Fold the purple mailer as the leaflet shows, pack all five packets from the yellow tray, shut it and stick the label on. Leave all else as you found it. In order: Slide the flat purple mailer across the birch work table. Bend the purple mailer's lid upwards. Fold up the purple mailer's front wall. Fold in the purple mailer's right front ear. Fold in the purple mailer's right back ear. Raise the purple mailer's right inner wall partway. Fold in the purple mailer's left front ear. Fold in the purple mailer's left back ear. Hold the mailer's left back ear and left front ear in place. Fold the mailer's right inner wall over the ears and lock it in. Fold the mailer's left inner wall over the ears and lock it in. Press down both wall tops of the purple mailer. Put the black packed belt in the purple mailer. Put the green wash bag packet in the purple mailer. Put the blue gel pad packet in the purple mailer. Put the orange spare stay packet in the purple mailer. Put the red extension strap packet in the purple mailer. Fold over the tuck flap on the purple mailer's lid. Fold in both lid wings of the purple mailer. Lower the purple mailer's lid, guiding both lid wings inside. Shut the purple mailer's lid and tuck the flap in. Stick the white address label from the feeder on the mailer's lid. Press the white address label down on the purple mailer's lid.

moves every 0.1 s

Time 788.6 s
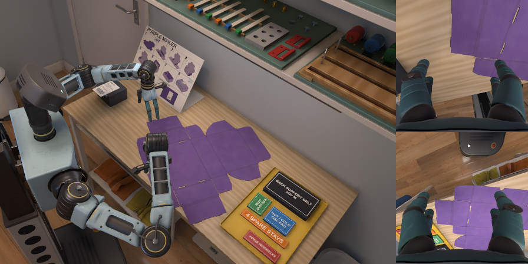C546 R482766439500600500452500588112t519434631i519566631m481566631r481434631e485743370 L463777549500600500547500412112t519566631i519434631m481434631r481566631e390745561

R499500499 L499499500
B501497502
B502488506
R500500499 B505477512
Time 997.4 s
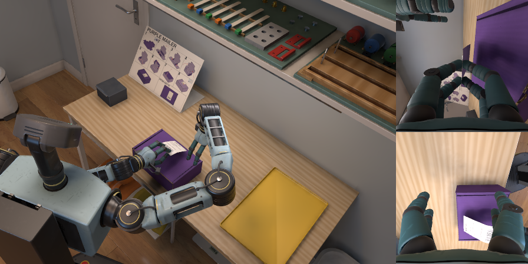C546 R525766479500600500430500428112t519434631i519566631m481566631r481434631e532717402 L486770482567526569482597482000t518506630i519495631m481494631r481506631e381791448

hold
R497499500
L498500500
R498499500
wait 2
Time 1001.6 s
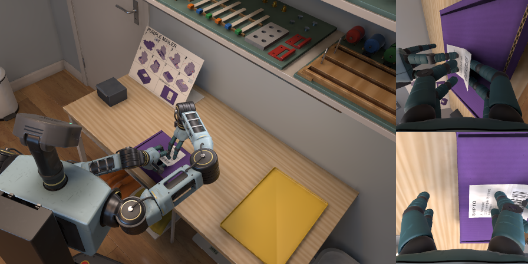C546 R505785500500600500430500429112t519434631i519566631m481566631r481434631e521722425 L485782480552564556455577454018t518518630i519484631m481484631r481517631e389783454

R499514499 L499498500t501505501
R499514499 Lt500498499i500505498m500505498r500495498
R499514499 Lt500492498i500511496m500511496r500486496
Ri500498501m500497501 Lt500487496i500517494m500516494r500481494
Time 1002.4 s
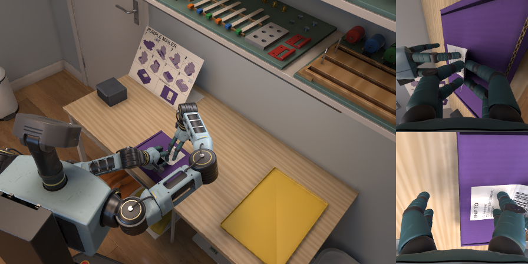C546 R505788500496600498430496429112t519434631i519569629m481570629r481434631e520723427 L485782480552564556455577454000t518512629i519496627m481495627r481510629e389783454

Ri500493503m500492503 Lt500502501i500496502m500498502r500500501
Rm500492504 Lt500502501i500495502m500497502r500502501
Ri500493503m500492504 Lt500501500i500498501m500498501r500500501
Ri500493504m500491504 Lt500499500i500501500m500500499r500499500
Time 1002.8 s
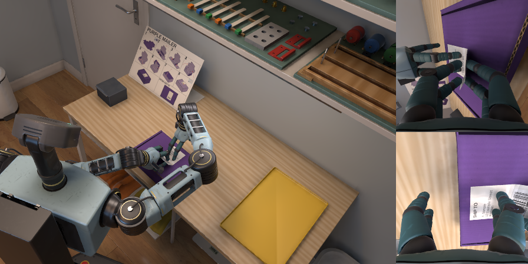C546 R505787500496600497430495429112t519434631i519568630m481568630r481434631e520723427 L485782480552564556455577454006t518514630i519493629m481493629r481512631e389783454

Ri500492504 Lt500499499i500502499r500500499
Lt500502499i500499499m500498499r500502499
Ri500491503m500490503 Lt500504500i500496500m500495500r500505499
Lt500507501i500489502m500490502r500508500
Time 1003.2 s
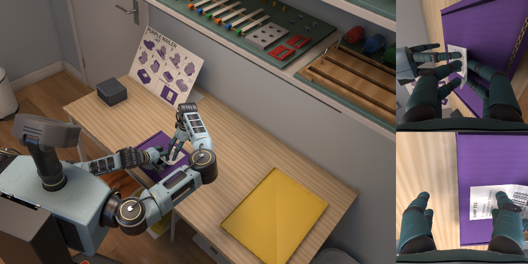C546 R504787500496600497430495429112t519434631i519568631m481568631r481434631e520723427 L485782480552564556455577454007t518516629i519493628m481492628r481514630e389783454

Ri500491503 Lt500508501i500488502m500490502r500508500
Ri500491503m500490504 Lt500508501i500490502m500491502r500507500
Lt500506501r500505500
L500499500t500503501i500499501m500498501r500502500
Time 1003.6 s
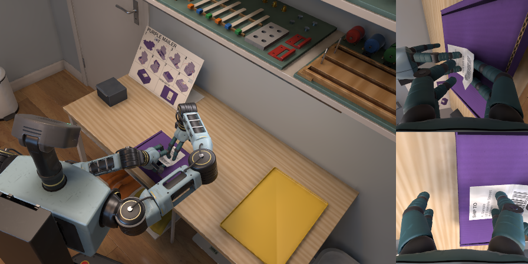C546 R504787500496600497430495429112t519434631i519567631m481567631r481434631e520723427 L485782480553564556455577454028t518525631i519481630m481481630r481523631e389783454

Lt500494499i500508498m500507499r500492498
Ri500491504 Lt500487497i500516495m500515495r500483495
Rm500489504 Lt500490497i500512496m500512496r500486496
Ri500490504 Lt500494499i500507498m500507498r500491498
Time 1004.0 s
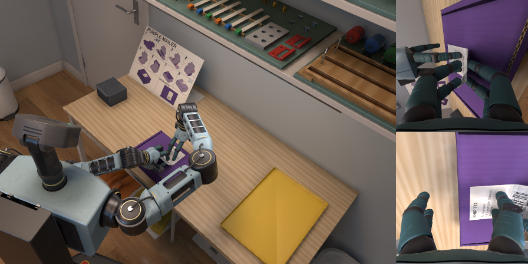C546 R504787500496600497430495429112t519434631i519568631m481567631r481434631e520723427 L485782480552564556455577454006t518516629i519493627m481492627r481513628e389783454

Li500502500
Rm500488504 Li500500501m500500501r500498500
Ri500489504 Li500499501m500499501r500498500
L499499499499500501500t500500501i500498502m500498502r500500501
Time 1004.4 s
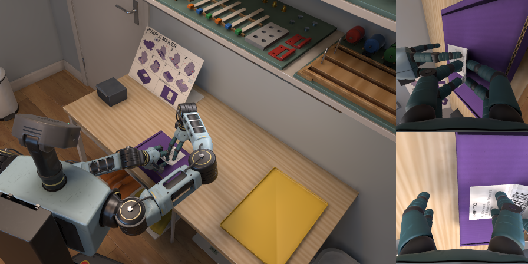C546 R504787500496600497430495429112t519434631i519567631m481567631r481434631e520723427 L485782480552564556455577454005t518515630i519493628m481493628r481512629e389783454

Rm500488504 L498499498496500505500i500497502m500497502r500501501e505493507
Ri500489503 L497500497492500509500t500501501i500497502r500500501e510487512
Ri500489503 L495500496489500511500e512482516
Ri500489503 L494500494488500513500m500499501e512480516
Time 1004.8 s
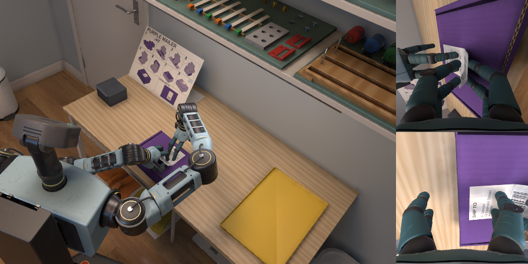C546 R504787500496600497430495429112t519434631i519567631m481567631r481434631e520724427 L484782479547572551449569448010t518517631i519491630m481490629r481514631e391780457

L492499493487501513500t500499500i500499501m500499501r500499500e511479516
L490498491488501512500e510480515
Ri500487504m500486504 L488497489490500510500e506484512
Ri500486505 L487497488493500507500t500503500i500491501m500492501r500506500e502489510
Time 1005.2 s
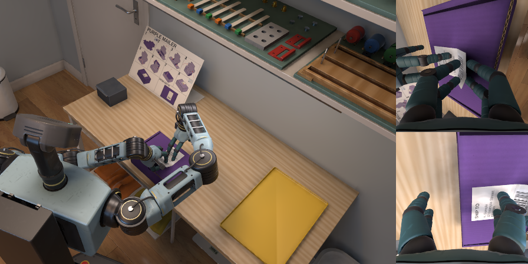C546 R504788500496600497430495429112t519434631i519570629m481570629r481434631e521724427 L482783478539582542442557442010t518516631i519490631m481489630r481512632e394775461

Ri500484506m500483506 L487497488t500505500i500489501m500490501r500511499e499493508
Ri500482507m500481507 L487497489r500512499e496497508
Ri500480507m500479507 L489497491r500509499e496498506
Ri500481507m500479506 Lr500502500
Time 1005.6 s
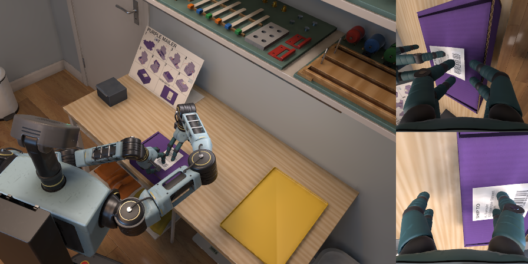C546 R504788499497600498429496429112t519434631i519569630m481569630r481434631e521724427 L478782473537584539440554440025t518521631i519479632m481480631r481523631e393773464

Ri500481506m500480506 Lr500499500
Ri500481506m500480506 Lr500498500
Ri500480506m500479506
Ri500479506
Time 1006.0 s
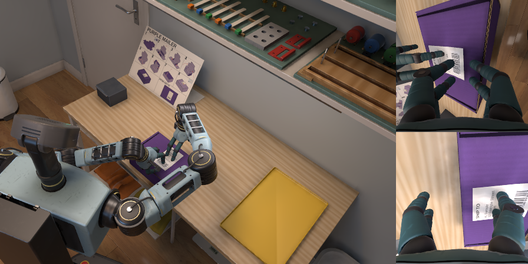C546 R504788499496600497430496429112t519434631i519569630m481569630r481434631e520724427 L478782473536585539440553440026t518521631i519479632m481479631r481522631e393773464

Rm500478506
Ri500478506
Rm500477506 L502501501
L503502502
Ri500478506
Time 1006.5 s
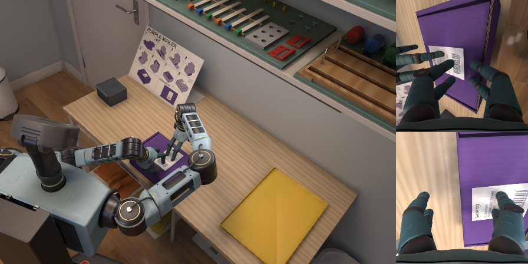C546 R503788499496600497430495429112t519434631i519568630m481567630r481434631e520724427 L478782473536585539440553440026t518521631i519479632m481479631r481522631e393773464

Ri500477507m500477507
hold
Rm500476507
Ri500476506
Ri500476506
R503507502m500476506 L498496502t500508500i500492500m500492500r500507500
R502496502i500476506m500476506 L488482504501501499500t500520500i500480500m500480500r500519500
